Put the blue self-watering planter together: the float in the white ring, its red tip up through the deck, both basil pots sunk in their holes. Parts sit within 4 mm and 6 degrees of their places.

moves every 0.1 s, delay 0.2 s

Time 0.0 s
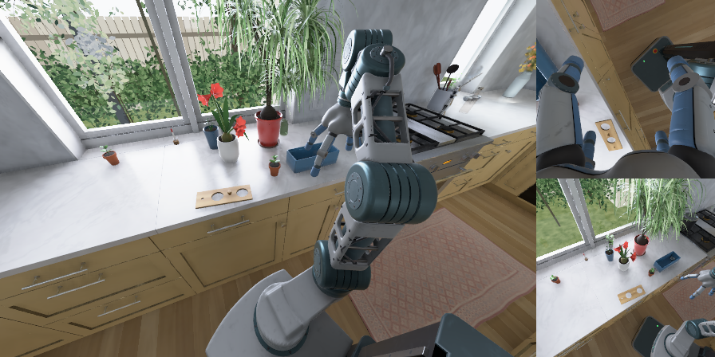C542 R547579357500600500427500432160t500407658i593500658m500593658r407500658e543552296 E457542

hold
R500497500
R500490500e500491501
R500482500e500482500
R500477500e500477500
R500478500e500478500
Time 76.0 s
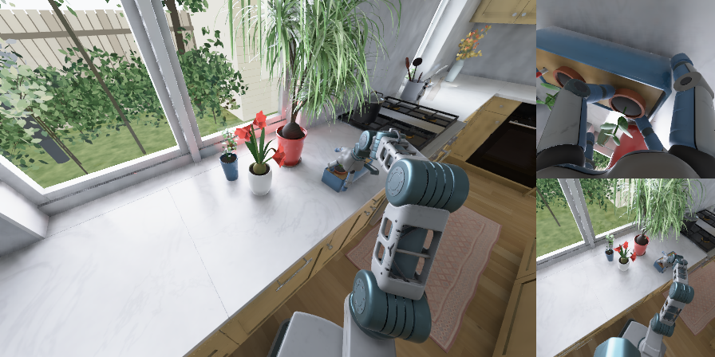C543 R583637407497587549400500494053t500464657i598500656m500537657r403500656e571563307 E530543

R500498500t500498500m500502500
R501497499t500496500m500504500
R501491496t500494500i508500496m500505499r492500496
R501484492i515500491m500504500r485500491
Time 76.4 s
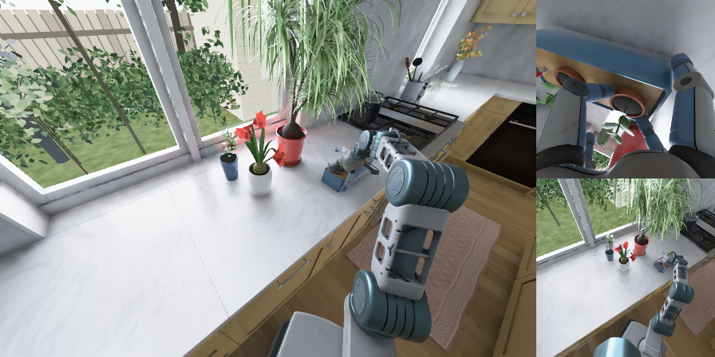C543 R583637407497587549400500494059t500462657i598500656m500539657r403500656e571563306 E530543

R501477483t500497500i517500489r485500491
R501473473i514500490r486500490
R501471464500501499500i510500493r489500492
R500472458499501498500i507500495r491500493
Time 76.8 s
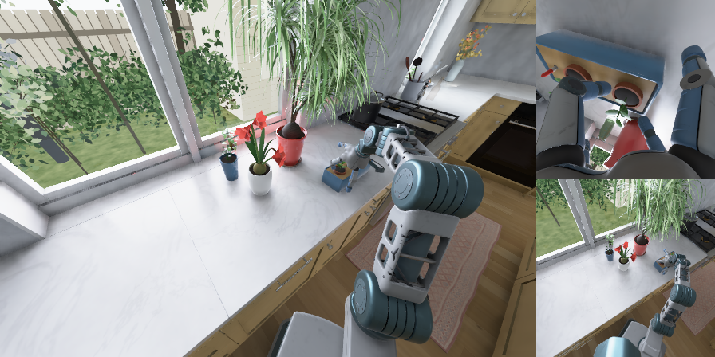C543 R584628400497587550400500495067t500457657i614500646m500543657r387500647e571558299 E530543

R497477457499501498500i505500496r494500495
R496482458i504500496r495500496
R495487464499501499500i503500497
R495490471
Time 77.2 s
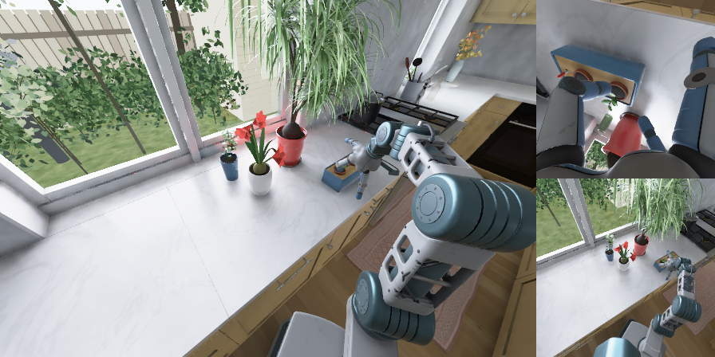C543 R583618383500587550400502496067t500457657i622500640m500543657r378500639e567552281 E530543

R496494480499500499500
R498496487
R499498493
Ri501500500
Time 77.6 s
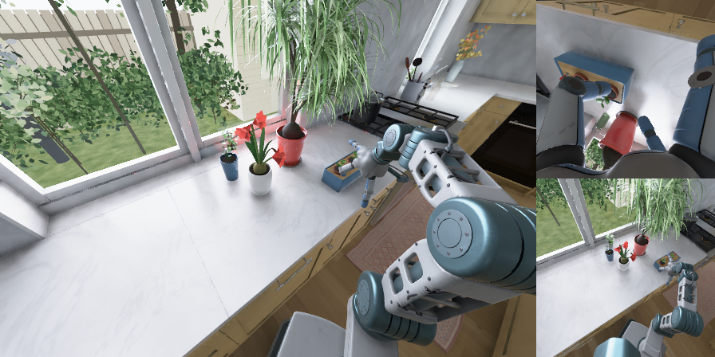C543 R581615373502587550400504497068t500457657i623500638m500543657r376500638e564551271 E530543

hold
hold
hold
hold
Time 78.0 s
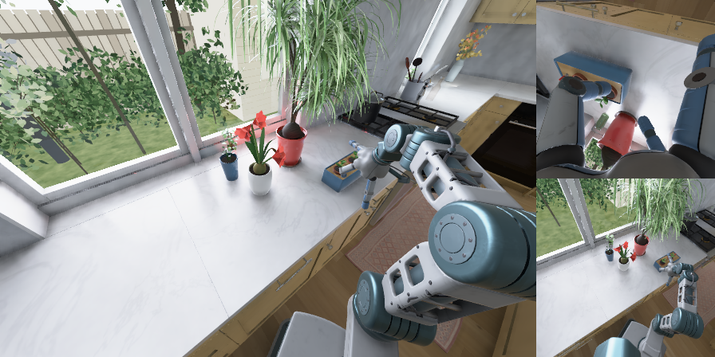C543 R581614372501587549400503497068t500457657i624500638m500543657r376500638e564551271 E530543

hold
hold
hold
hold
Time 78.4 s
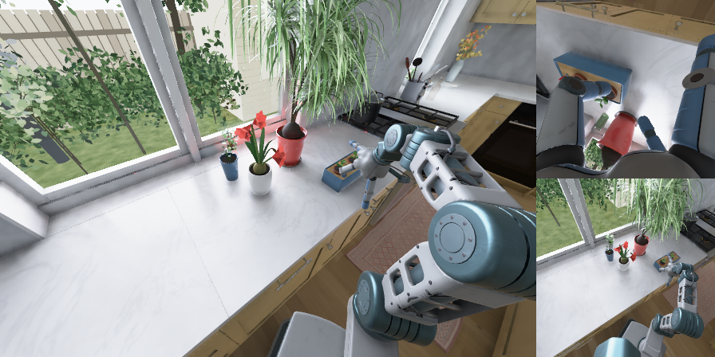C543 R581614373501587549400503497068t500457657i624500638m500543657r376500638e564551271 E530543

hold
hold
hold
hold
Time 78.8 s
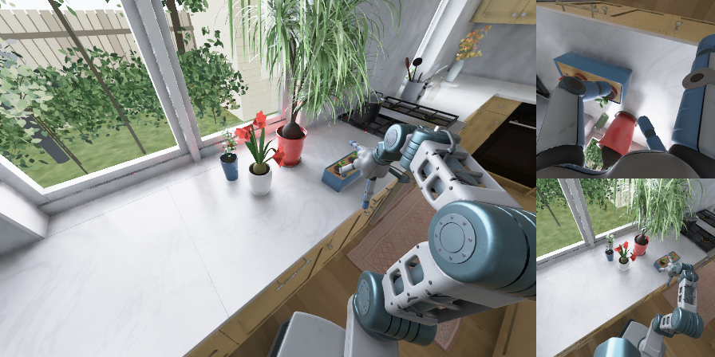C543 R581614373501587549400503497068t500457657i624500638m500543657r376500638e564551271 E530543

done
